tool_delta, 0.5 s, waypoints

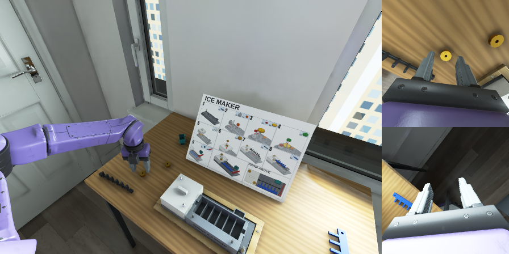R 604 408 -31, 36 93 12, 32 0 -95, 56. L -202 596 471, 0 100 0, 100 0 -4, 46. Base. Camera 640, 0 63 78, 100 0 0

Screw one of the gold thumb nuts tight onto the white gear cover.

R500500500 L499502529501501500500 B500500500
